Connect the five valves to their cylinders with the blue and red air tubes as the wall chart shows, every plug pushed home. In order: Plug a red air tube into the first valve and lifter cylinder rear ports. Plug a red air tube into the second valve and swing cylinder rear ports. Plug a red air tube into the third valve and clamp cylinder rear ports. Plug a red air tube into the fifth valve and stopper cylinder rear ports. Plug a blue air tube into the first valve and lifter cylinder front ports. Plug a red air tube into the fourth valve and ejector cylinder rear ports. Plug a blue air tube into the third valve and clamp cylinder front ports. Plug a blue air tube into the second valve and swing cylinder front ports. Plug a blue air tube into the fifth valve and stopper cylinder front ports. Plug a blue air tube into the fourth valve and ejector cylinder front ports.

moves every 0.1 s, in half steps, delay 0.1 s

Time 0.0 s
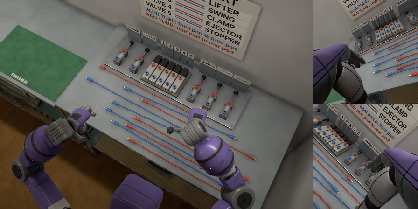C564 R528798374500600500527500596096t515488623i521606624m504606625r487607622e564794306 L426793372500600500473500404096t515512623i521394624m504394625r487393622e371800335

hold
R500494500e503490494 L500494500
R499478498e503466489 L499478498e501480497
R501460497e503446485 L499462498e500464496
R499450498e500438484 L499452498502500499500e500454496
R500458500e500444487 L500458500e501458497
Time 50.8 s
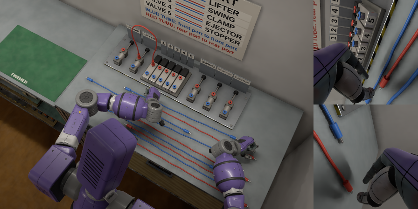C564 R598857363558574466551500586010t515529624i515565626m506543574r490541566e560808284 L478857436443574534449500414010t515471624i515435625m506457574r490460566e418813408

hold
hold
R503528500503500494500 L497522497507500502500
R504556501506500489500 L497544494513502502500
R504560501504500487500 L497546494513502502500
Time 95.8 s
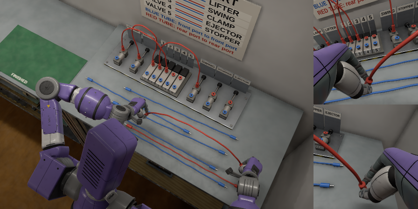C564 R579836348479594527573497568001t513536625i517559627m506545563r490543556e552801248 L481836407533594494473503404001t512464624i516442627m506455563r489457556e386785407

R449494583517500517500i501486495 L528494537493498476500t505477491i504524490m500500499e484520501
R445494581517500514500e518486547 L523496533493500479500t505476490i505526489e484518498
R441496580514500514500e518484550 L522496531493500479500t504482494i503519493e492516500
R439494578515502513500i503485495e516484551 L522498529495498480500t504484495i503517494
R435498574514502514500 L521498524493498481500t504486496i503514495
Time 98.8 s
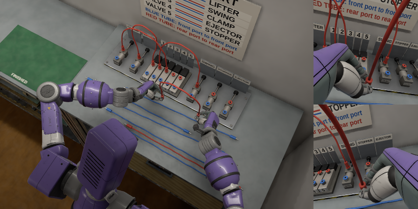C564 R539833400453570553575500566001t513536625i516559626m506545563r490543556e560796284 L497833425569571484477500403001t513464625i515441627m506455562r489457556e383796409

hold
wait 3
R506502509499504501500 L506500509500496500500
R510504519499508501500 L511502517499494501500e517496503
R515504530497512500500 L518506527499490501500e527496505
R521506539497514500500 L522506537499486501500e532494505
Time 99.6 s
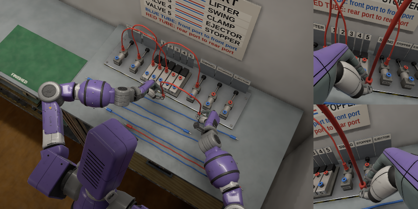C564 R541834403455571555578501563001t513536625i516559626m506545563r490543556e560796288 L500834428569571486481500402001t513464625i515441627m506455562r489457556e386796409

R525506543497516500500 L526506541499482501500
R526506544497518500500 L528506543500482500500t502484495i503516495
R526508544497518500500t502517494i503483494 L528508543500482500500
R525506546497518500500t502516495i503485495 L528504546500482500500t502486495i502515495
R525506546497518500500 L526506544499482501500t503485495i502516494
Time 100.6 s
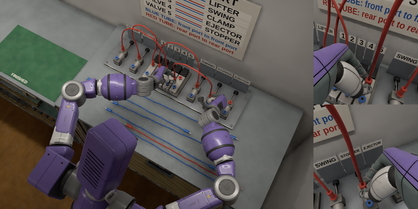C564 R555837427472573562593505536001t512536625i517559627m506545563r490543556e554797313 L514837452568573507513497401001t512464624i515441627m506455562r489457556e410797410

R525510546497518500500t504520492i502480492 L526510544500482500500t504478491i504523491
R523514544497518500500t505522491i503477491e471500553 L525514540501484501500t504480492i503521492
R518520533499512499500t505524490i504475489 L519522531501488501500t505479492i501523491
R512524521499506499500t505527489i505473488 L514524520t508478491i500525488e533510493
R507524510t505524491i504476490 L508522511t508485495i499519493e518506496
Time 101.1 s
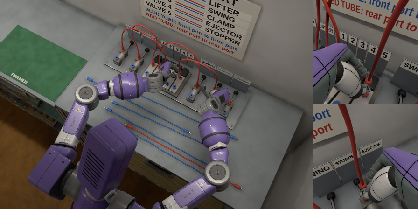C564 R561841436480575563597505525000t512537624i516559626m506545563r490543556e549797324 L519841461566574514524497403000t509462623i518441627m506455562r489457556e421800408

R503518503500502500500t504516495i503484495r500500499 L503516503t509488497i502515495
Rt505513496i501486495 L500510500t508487496
Lt505486496
Li502514495
hold
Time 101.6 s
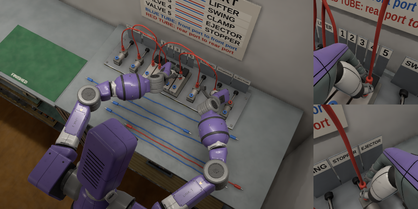C564 R561844437480575563597506524001t512536625i516559627m506545563r490543555e548799325 L520844462566573515524498403001t515464625i516441627m506455562r489457556e423801407

hold
hold
Lt501486495
hold
hold
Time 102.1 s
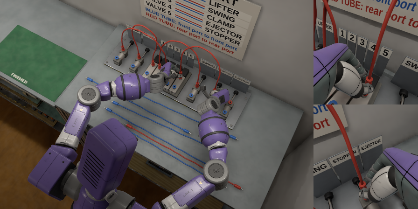C564 R561844437480575563597506524001t513536625i516559627m506545563r490543555e548799325 L520844462566573515524498403001t515464625i515441627m506455562r489457556e423801407

hold
hold
hold
hold
hold
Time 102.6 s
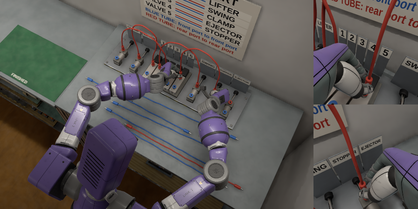C564 R561844437480575563597506524001t513536625i516559627m506545563r490543555e548799325 L520844462566573515524498403001t514464624i515441627m506455562r489457556e423801407

Lt500486495i502515495
hold
hold
hold
Rt502515495
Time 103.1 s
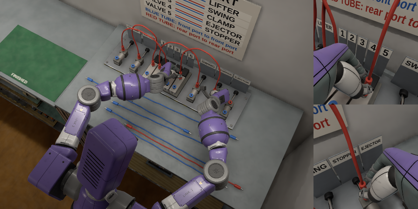C564 R561844437480575563597506524001t513536625i516559627m506545563r490543555e548799325 L520844462566573515524498403001t512464624i515441627m506455562r489457556e423801407

hold
hold
hold
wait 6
R499504501500500497500 L500506500
R499508501 L500510500
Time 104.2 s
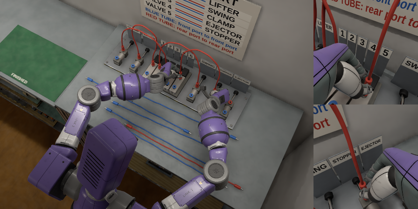C564 R561844437480575563597506524001t513536625i516559627m506545563r490543555e548799325 L520844462566573515524498403001t512464624i515441627m506455562r489457556e423801407

R499510501499500499500 L500510500501500501500
R500508500 L500508500
R500510500 L500508500
R500510500 L500510500
R500508500
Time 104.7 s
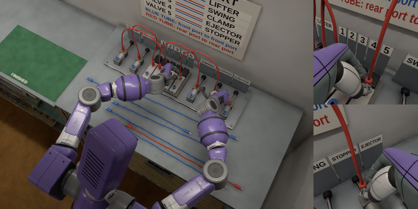C564 R561846437481575563597504524001t513536625i516559627m506545563r490543555e547801326 L520846462566574515524498403001t512464624i515441627m506455562r489457556e423802407

R500504500 L500504500
Lt503484494i503517494
Rt502517494i502483494 Lt502486496i502515496
Rt503521492i503479492r500500501 Lt503482494i503519494m500500501
R500508500t504529487i505471487 L501508501t504475490i505527489
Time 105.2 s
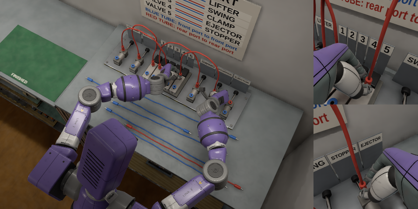C564 R561847437481575563597504524001t513536625i516559627m506545563r490543555e547801326 L520847462566574515524499403001t512463624i515441627m506455562r489457556e423803407

R500514500t505532485i506467484 L501514501t505471487i506531486
R501522501t506535482i507465481 L501522501t505468485i507533483
R501526501t506535483 L501526501t506465482i507536481
R501526501t506534483 L501528501
R501528501 L501530501
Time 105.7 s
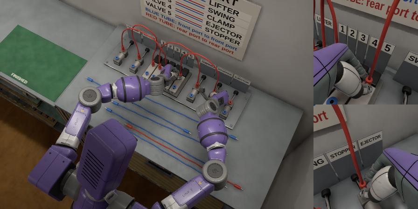C564 R561849437481575564597504524000t512537624i517559626m506545563r490543556e547803326 L520849462566573515524499403000t513463624i516442627m506455563r489457556e423805407

R500526503 Lt505466483m500500499
R501518501 L501518501
R501508501 L501508501
R501498501 L501498501
R501496501 L501496501
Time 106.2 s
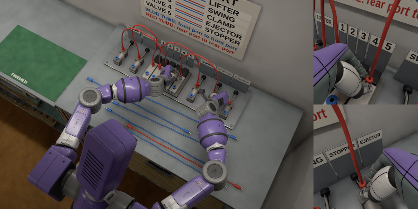C564 R561850437481575563597504524000t513537624i517559626m506545563r490543556e547803326 L520850462566573515524499403000t513463624i517442627m506455562r489457556e423805407

hold
hold
Rt506528488i505472487m500500499r500500499
Rt505520493i503480492
Rt505518494i503482494 L500498503
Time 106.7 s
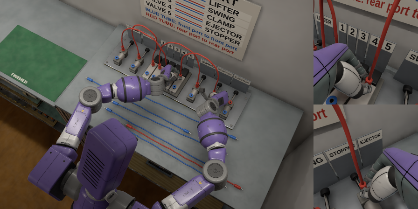C564 R561849437481575563597505524000t512537624i516559626m506545562r490543556e547803326 L520849462566574515524498403000t512463624i516442627m506455562r489457556e423805407

hold
Rt504521492i502480492
Rt504524490i502477490m500500501
Rt505527488i504474488
Rt505520493i502481493 Lt508466483
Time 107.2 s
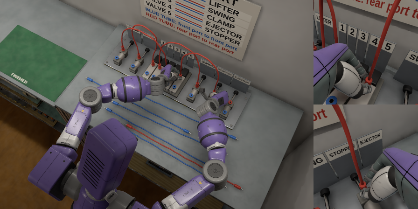C564 R561850437481576563597505524000t512537624i519558627m506545562r490543555e547803326 L520849462566574515524498403000t511463624i516442627m506455562r489457556e423805407

Rt505522492i500479491
Rt506521492m500500499
Rt506519493i503480492
Rt505523491i499477490
Rt506527489i499474488
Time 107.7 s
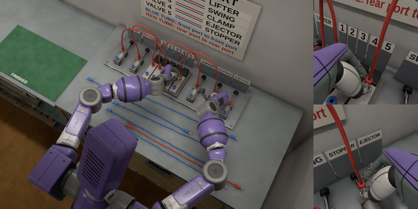C564 R561850437481576563597505524000t513537624i520558627m506545562r490543555e547803326 L520849462566574515524498403000t512463624i516442627m506455562r489457556e423805407

hold
Rt507519494i503483494
hold
hold
Rt505513496i502488496 Lt505476491i504524490
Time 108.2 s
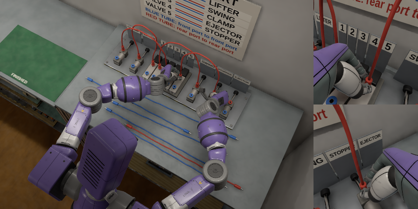C564 R561849437481575563597504524000t512536625i516559626m506545562r490543555e547803326 L520849462566574515524498403000t512463624i516442627m506455562r489457556e423805407

R500500500t501503499i500497499 Lt501494498i501506498
Rt500499500i500501500 Lt500501500i500499500
Rt500498500 L500498500t500501500i500499500
Rt500498500i500501500 Lt501501500i500498500
Rt500498500i499502500 Lt501501500i500498500
Rt501494500i499506499m500500502r500499503 Lt502505499i500494499m500500502r500501502
Rt502494500m500499504r500499505 Lt503507500i499494499m500503504r501502506
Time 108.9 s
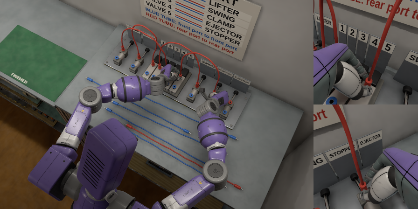C564 R561849437481575563597504524005t511533625i516562627m506545562r490543555e547803326 L520849462566574515524498403005t511467625i516439627m506455562r489457556e423805407

Rt503496500i500503499m500499508r500499506 Lt503505500i499496499m500500506r501503507
Rm500499505r500499505 Lt502502500i499499499m500501508r501502507
Ri500499500r500499505 Lt501499500
Rm500499504r500499504 Li500501500m500500505r500500503
R501498496r500499503 L496498499
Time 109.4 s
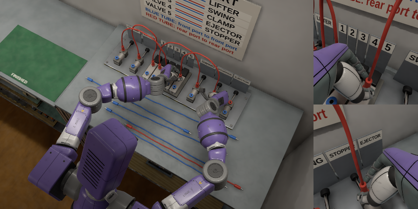C564 R561849437481575563597504524011t514528625i515566626m507543569r490541563e547803326 L520849462566574515524498403011t515472624i515434625m507457571r490460565e423805407

R505490482 L480490494i500501500m500500502e476486507
R506482463m500500502e523480464 L461480488e456478512
R504474441m500501502 L441472471e432478516
R498470424494496497500 L429466455500502506500e418468513
R490464415479488484500 L423464444502510526500
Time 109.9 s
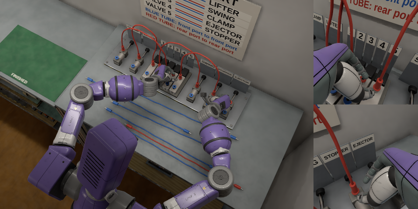C564 R562845428481575563597504524011t514528625i515566626m507543573r490540566e551800319 L511845458566574515524499403010t515471624i515435625m507457574r490460566e415801409

R483466413465480473500 L422468439506520544500
R482478412457476467500 L419480442506524555500
R483488411454474467500e506478475 L415490449506526558500e458448494
R485498409454474467500e505462465 L412500455506526558500e461452491
R486504408453472465500 L409506460507526560500
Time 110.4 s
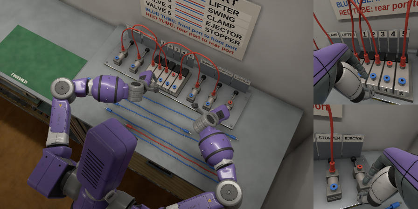C564 R558840405494594533590491542011t514528625i515566626m507543574r490540566e556791305 L489840444534593512505511401010t515471624i515435625m507457574r490460566e399789410

R489508408453472465500 L406510463509524561500
R489514411453474465500 L407512464507524560500
R490518409454474464500 L407516464507524560500e470472490
R489518408454474464500 L404516464507526560500
R489518408453476465500e500482480 L406516463507524560500
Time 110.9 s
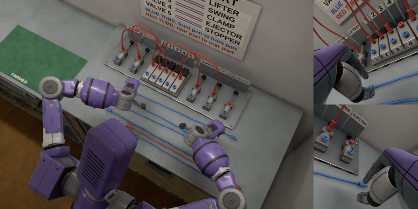C564 R556843379522597496573486567011t514528625i515566626m507543574r490540566e557784297 L462843435487597518476515404010t515471624i515435625m507457574r490460566e390782407

R490522409453476465500e503498483 L406520463507524560500
R490528409453474465500e503512489 L406526463507524560500
R490538418457476470500 L414534466506522555500
R491550433466482474500 L428546472505518543500
R495554455478488483500 L448554481502512528500
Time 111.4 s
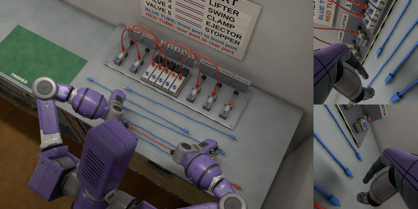C564 R555849356552580469554497584011t514528625i515566626m507543574r490540566e558785292 L438849426448579532452503413010t515471624i515435625m507457574r490460566e384779405

R498550477 L472552491e507520507
R500538492 L492540497
R501522499 L500522500
hold
hold
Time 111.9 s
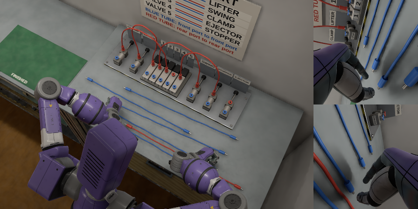C564 R555859351557575466551500586011t514528625i515566626m507543574r490540566e559790294 L432858424443575534449500414010t515471624i515435625m507457574r490460566e384784407

R499514504502500493500 L503522497507500502500
R500530506504502487500 L504544496513500502500
R500536506504502487500 L503552497513502502500
R500526503503500492500 L500542500510502502500
R500516503e498502516 L499524499
